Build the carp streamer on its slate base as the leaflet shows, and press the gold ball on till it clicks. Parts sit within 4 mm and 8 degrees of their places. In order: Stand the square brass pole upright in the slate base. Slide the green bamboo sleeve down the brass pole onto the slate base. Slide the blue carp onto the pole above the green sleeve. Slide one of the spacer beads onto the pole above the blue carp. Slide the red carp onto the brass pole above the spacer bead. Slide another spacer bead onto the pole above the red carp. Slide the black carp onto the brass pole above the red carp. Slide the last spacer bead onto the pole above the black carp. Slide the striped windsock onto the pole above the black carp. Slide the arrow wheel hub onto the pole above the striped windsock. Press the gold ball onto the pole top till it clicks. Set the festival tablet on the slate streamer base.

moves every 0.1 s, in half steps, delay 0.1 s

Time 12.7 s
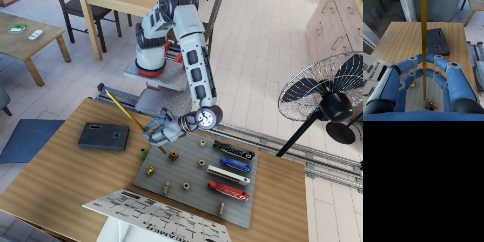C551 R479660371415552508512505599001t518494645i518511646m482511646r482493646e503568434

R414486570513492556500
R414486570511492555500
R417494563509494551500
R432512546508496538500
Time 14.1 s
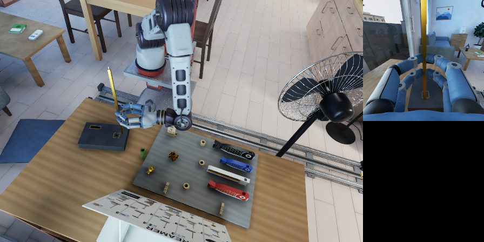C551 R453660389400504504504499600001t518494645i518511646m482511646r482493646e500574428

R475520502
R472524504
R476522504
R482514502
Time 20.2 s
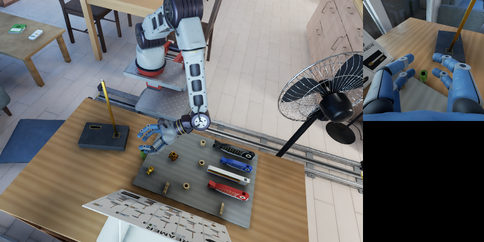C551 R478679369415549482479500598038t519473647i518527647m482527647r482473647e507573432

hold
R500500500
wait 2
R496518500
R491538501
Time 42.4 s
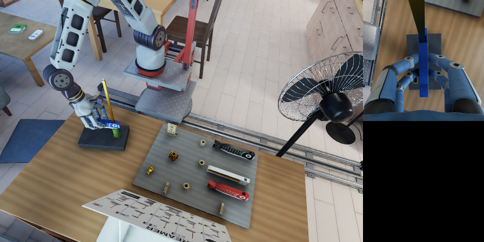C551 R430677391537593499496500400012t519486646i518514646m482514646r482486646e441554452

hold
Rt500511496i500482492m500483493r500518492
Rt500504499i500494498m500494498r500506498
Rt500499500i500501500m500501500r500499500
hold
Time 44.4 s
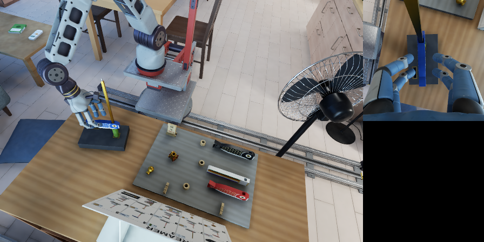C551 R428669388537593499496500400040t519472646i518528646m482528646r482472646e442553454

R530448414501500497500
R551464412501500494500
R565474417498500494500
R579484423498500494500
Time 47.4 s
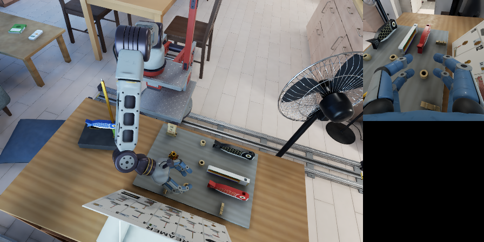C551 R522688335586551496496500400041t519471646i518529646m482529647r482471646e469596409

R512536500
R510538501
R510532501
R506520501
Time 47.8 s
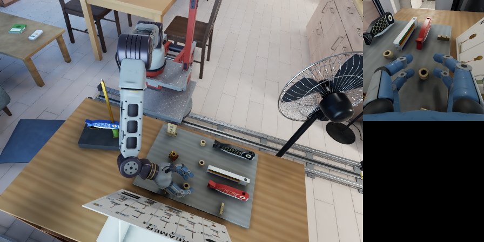C551 R524696335586551496496500400041t519471646i518529646m482529646r482471646e470601407

hold
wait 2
Rm500497501r500502501
Rm500494499r500505499
Rr500506499
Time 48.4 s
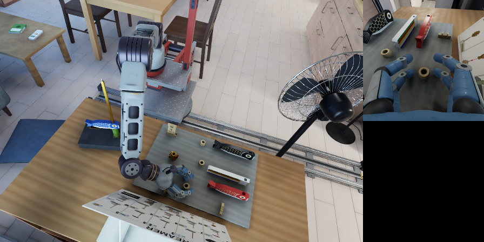C551 R524697335586551496496500400041t519471646i518529646m482527647r482473647e471601407

Rm500494499r500506499
Rm500494498r500506498
Rm500494498r500506498
Rm500494498r500506498
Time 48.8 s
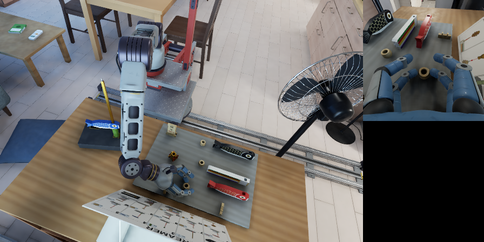C551 R524697335586551496496500400041t519471646i518529646m482520645r482479645e471601407

Rm500494498r500506498
hold
hold
R500476500
R497448502
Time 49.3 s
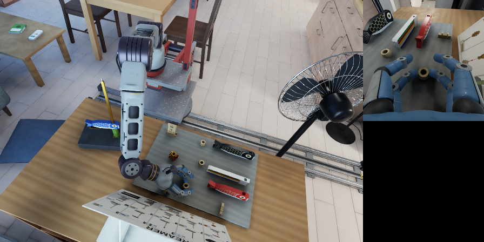C551 R524697335586551496496500400041t519471646i518529646m482518644r482481644e471601407

R487424509500502500500
R476416518
R465406527502502499500
R457404533502504499500
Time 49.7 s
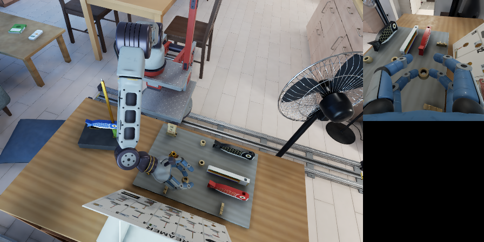C551 R521682337586550495494500400041t519471646i518529646m482518644r482481644e469590412

R453402538500504500500
R453404538500504500500
R450406537
R448408538500504500500
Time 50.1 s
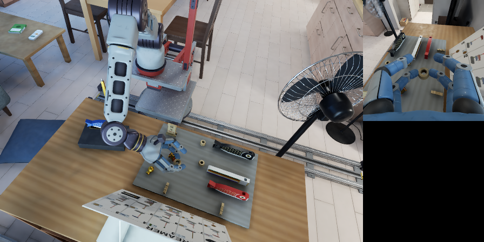C551 R510658345586550492490500400041t519471646i518529646m482518644r482481644e463569428

R445412540500504500500
R440416544500504500500
R435422547502506499500
R432426549502506499500
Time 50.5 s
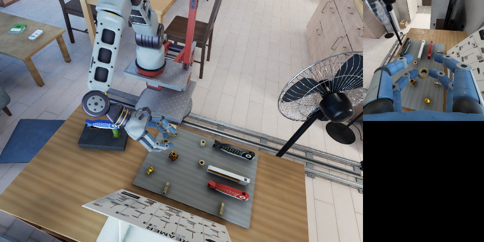C551 R499642353586550489487499401041t519471646i518529646m482518644r482481644e459559438

R427430550500506500500
R423432550500506500500
R421438551500506500500
R421442551500508500500
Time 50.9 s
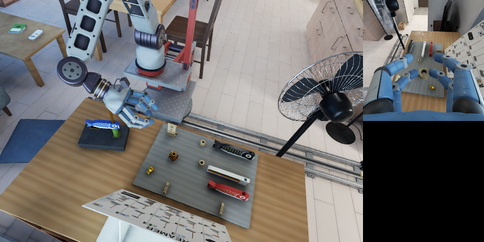C551 R483626364585550484482500402041t519471646i518529646m482518644r482481644e455550453

R418446553502508499500
R416448554502508499500
R416450554500508500500
R418454553500508500500
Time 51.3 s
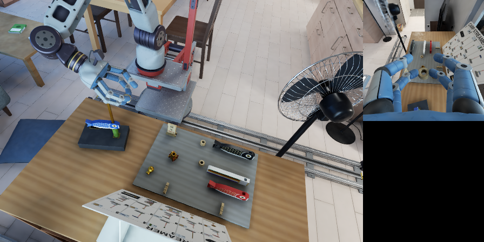C551 R463612377584550478474500403041t519471646i518529646m482518644r482481644e451543469

R428464544500506500500
R444472534501504502500
R468484521
R487494509
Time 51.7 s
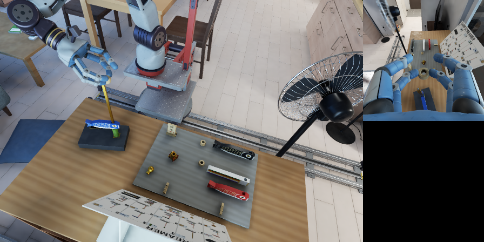C551 R448605386582550474470500405041t519471646i518529646m482518644r482481644e449541474

R497498502
hold
hold
hold
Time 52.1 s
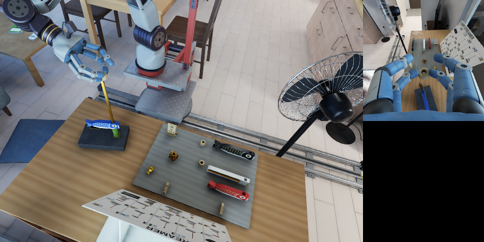C551 R448605386582550474470500405041t519471646i518529646m482518644r482481644e448541474

hold
R490508511499500498500
R484518523
R486526519501502497500
R494528509
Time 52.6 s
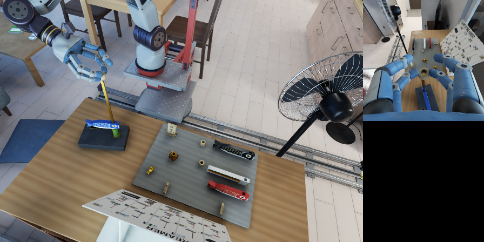C551 R445607389583549474470500405041t519471646i518529646m482518644r482481644e448541475

R497530502
R498532501
R500546500
R500558500
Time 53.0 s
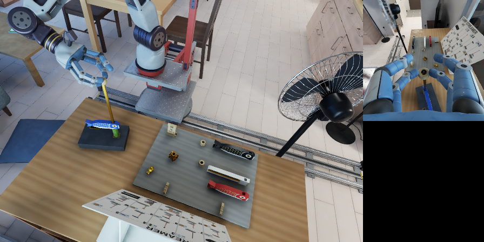C551 R445614390583549473469500405041t519471646i518529646m482518644r482481644e446542473

R500572500
R500582500
R500588500
R500590500
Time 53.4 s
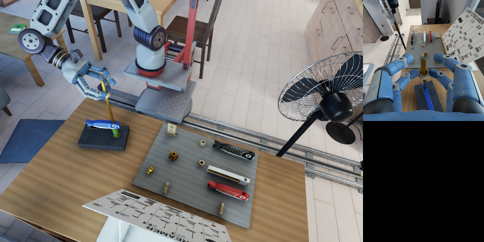C551 R445633390583549473469500405041t519471646i518529646m482518644r482481644e440547466

R500594500
R501594502
R500592500
R500586500
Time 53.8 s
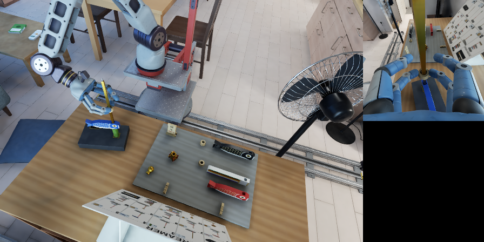C551 R445651390583549473469500405041t519471646i518529646m482518644r482481644e435552459

R500570500
R500550500
R498534501
R500524500
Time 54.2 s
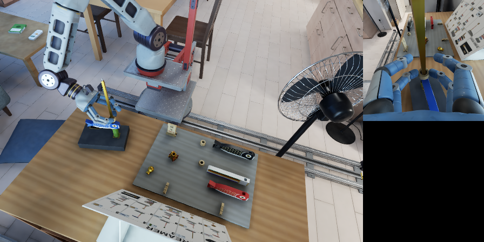C551 R445665390583549473469500405041t519471646i518529646m482518644r482481644e429559452

R500512500
R500504500
hold
hold
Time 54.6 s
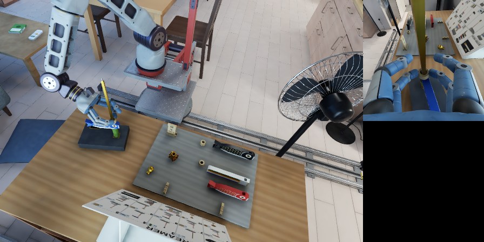C551 R445667390583549473469500405041t519471646i518529646m482518644r482481644e428561451

hold
R500500500500498500500m500502499r500498499
hold
R500502500500500500500m500502499r500498499
Rm500503500r500497500
R500500500m500504500r500496500
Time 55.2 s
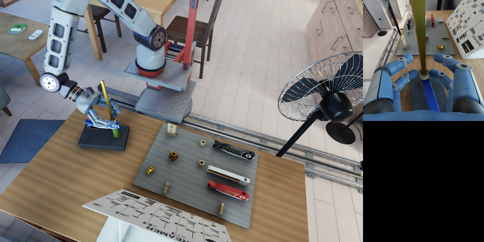C551 R445667390583549474470500405041t519471646i518529646m482520643r482479643e427561451

Rm500506501r500494501
Rm500506501
Rm500503501
Rm500501501r500499501
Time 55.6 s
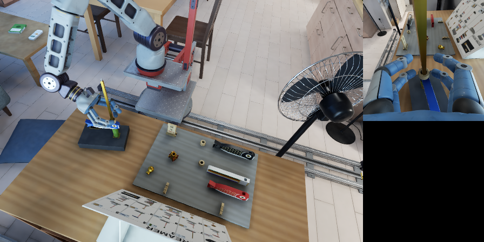C551 R445667390583549474470500405041t519471646i518529646m482526644r482474644e427561451

hold
Rm500500501r500500501
Rm500501501r500500501
R498498501t500501500m500501502r500498502
R482486505t500503500i500496500m500498501r500501501
R458470506t500506499i500491498m500492499r500507499
R435460495500500504500t500499500i500501500m500501500r500500501
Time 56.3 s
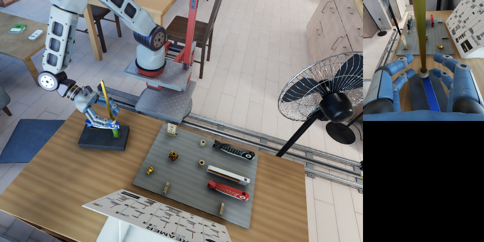C551 R440664391583549474470500405035t519474646i518525646m482525646r482474646e426560453

R424458478504500509500i500503501r500498501
R442452452505500511500i500505501r500496501
R475446428503500512500
R515444416502500511500
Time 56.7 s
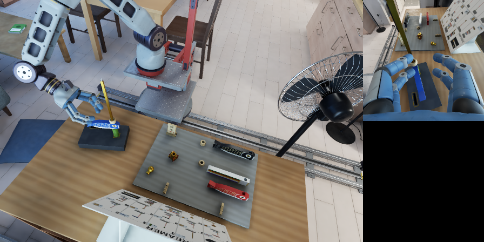C551 R428655383580555475470501405040t519472646i518528647m482528646r482472647e425560454

R545446416502502506500
R565454420500502504500
R575462428
R587476436500500504500
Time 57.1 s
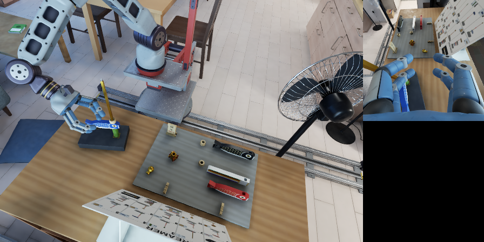C551 R441644364576560476470500405041t519472646i518528647m482528646r482472647e436558448

R596490442502500506500
R602504451503502508500
R603516457504502509500
R605522463502500511500
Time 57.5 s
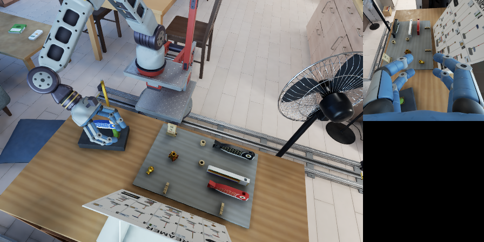C551 R463644353573565477469501405041t519472646i518528646m482528646r482472647e447557444

R605528468502500511500
R605530470502502511500
R605532470502502511500
R604534473502500511500
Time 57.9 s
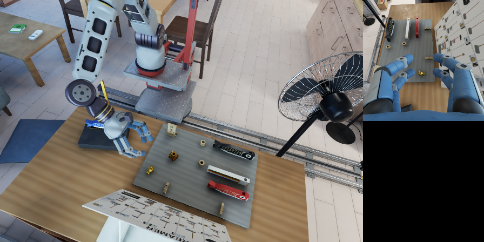C551 R486651346567571478469500405041t519471646i518528646m482528646r482472647e459558439

R605536475504500509500
R605538478504502509500
R605540478502502511500
R603540479502500511500
